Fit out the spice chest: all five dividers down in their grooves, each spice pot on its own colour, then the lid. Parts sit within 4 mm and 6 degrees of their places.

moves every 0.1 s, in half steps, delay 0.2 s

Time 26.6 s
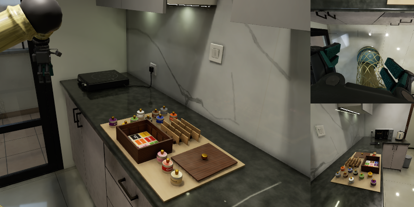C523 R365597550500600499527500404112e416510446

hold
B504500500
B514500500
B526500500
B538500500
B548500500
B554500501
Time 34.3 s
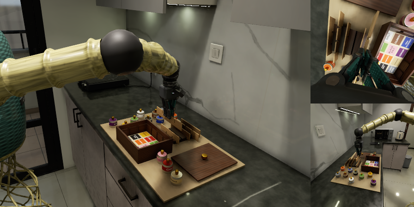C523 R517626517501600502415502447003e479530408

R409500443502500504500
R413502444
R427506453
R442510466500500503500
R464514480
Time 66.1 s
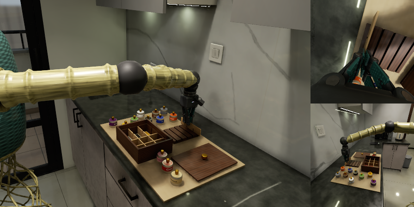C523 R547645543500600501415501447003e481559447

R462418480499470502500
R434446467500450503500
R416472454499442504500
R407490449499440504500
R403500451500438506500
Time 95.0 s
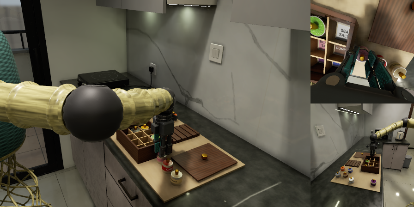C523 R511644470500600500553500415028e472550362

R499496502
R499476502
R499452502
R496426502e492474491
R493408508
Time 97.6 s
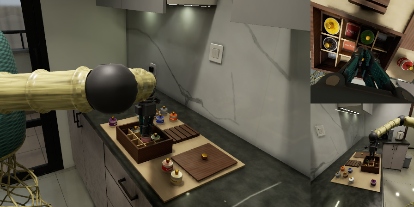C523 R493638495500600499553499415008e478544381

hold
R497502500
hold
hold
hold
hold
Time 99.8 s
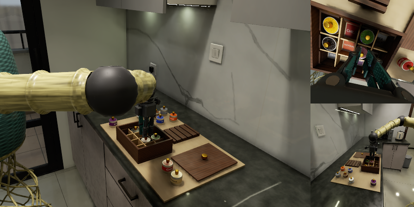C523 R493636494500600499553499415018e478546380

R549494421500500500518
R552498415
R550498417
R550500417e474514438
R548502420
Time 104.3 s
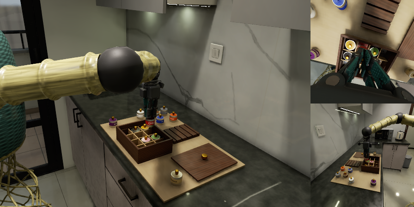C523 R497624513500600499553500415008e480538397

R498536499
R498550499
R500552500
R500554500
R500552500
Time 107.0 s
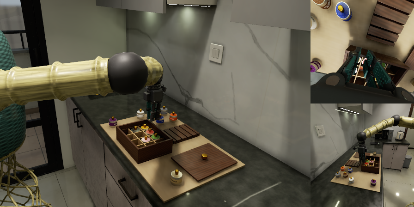C523 R502633528499600499553499415019e483544413

R524504592
R522510585
R518514565
R511516536
R505514512
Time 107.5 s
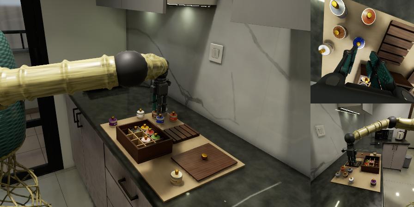C523 R509634552499600499553499415036e481549439

R502508501503500500500
hold
hold
hold
R499514502501500498492
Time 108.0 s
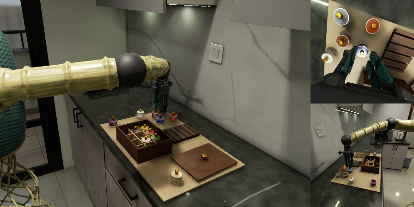C523 R510636557500600500553500415036e481552444

R500526503
R499534502
R499530502
R500520500
R500512500
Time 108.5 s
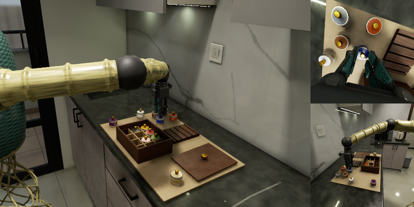C523 R510641558500600501553500415028e481554444

hold
hold
R500498500500500500472
hold
R500500500
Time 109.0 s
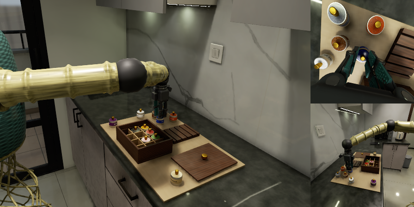C523 R510644558500600501553500415028e481556444

hold
hold
hold
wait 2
R500494500
R500474500
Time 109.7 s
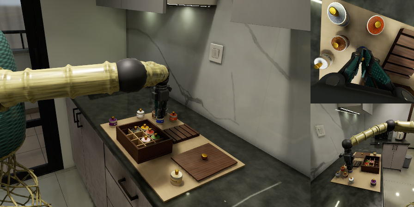C523 R510644558500600501553500415008e481556444

R498448499
R497418497
R495402488
R488418458
R480446425497500500500
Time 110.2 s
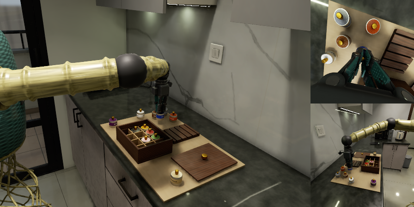C523 R510634557500600501553500415008e481550443

R477472404
R475490394
R473500393
R472502394
R472502394e495496393
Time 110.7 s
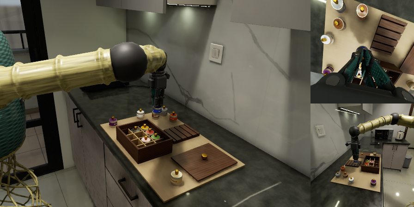C523 R505621538501600500553500415008e482540422

R472502392e491498394
R472502392e486500396
R473500393
R473500393
R473502393
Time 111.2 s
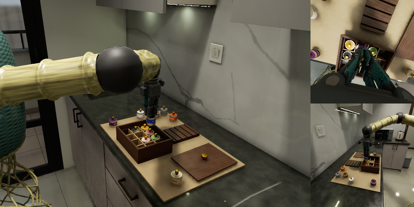C523 R497621509501600500553500415008e480538393

R474504396
R474506407
R482510435
R490512465
R498510487
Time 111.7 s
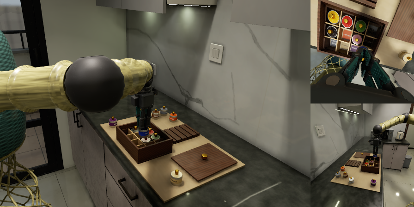C523 R490621482501600500553500415008e471538366

hold
R500500500499500502500
R497498500
hold
R499502502
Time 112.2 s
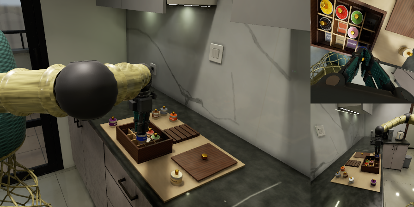C523 R489623477500600499553500415008e470538362

R500516500
R500532500e506524502
R500546500e507528504
R500556500
R498556499
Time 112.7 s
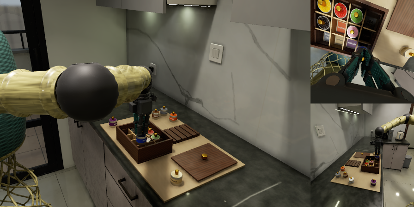C523 R489627477499600499553500415008e470541362

R497552500
R499538502
R500524500
R498510499
hold
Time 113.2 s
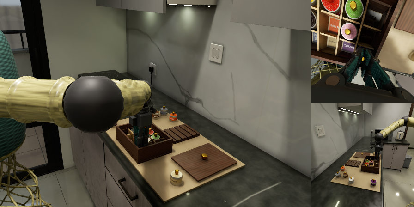C523 R489641477499600499553500415008e472547364

R499498502
hold
hold
hold
R500500500500502500510
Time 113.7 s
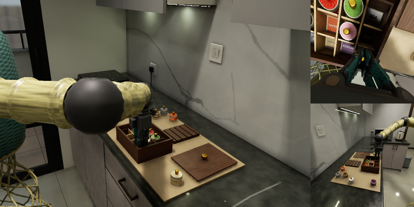C523 R489642477499600499553500415008e472547364

hold
hold
hold
R499486502
R499466502
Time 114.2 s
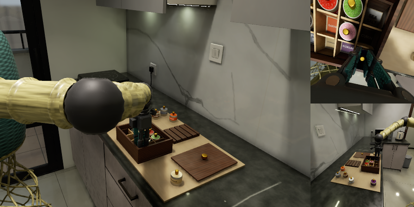C523 R489642477499600499552500415018e472547364

R508456491
R522460474e485490471
R543472453e480498459
R562486434e475504447
R571496424500500500518e473508445
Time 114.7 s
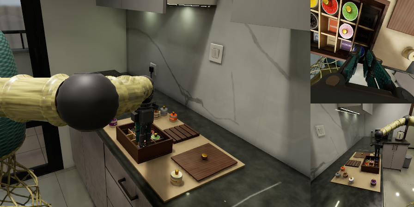C523 R492634473500600499552500415018e470544361

R572500422e473510448
R571500424e475510455
R571500424500500497500
R569502425
R566506430
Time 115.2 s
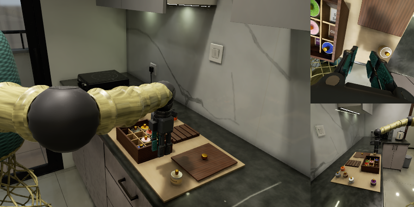C523 R511633452499600500552500415036e463546347

R551512446
R529516469
R510514488
R501506498
hold
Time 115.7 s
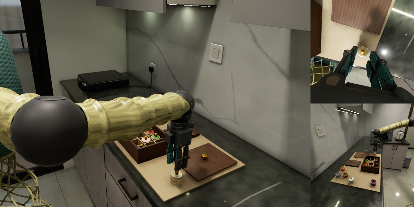C523 R524636438500600500552500415036e459548341

hold
hold
R500514503500500500492
R499528504
R500532503
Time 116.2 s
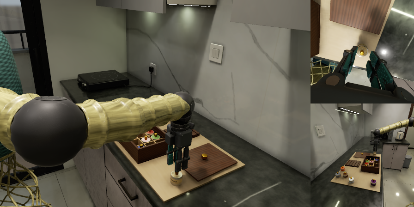C523 R524636438500600500552500415036e459549341

R500528503
R499520502
R497512500
R499504502
R499502502
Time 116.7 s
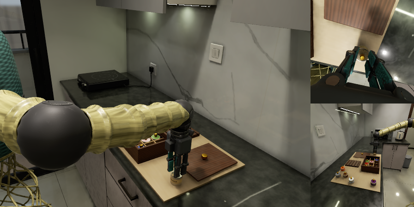C523 R524643438500600500552500415028e461551342

R499500502500500500472
hold
hold
hold
R499494502
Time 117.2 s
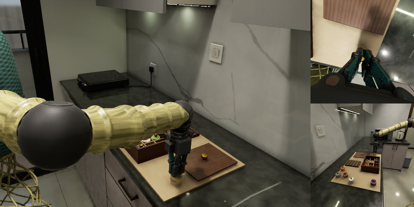C523 R524644438500600500552500415009e461552342

R499474502e495498493
R499450502
R497424503
R493406508
R475416529
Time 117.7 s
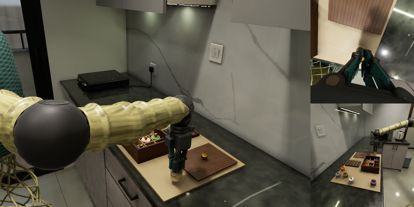C523 R524639438500600500552500415008e460550341

R456440552
R443470572
R437488580e523490538
R432498582
R432500582
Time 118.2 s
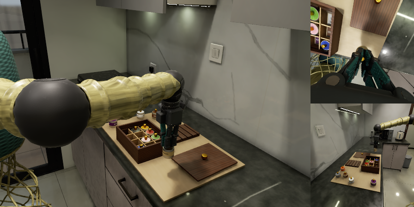C523 R514621451501600500552499415008e460542344

R432500582
R432500582
R434500583e527490560
R434498583e528492563
R432500582500500503500e528494569
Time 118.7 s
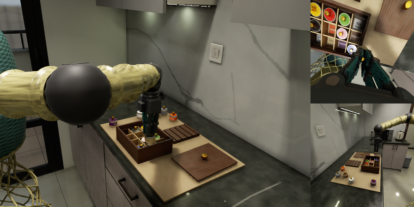C523 R496621473500600499552499415008e467538357

R434500580e525490572
R438502576e523492572
R444502568e519494567
R460508547
R478510526
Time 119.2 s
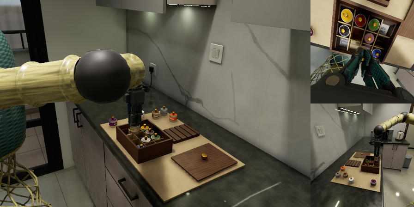C523 R479622494500600499552499415008e475536376

R492508509500500500500
hold
hold
hold
R500516500
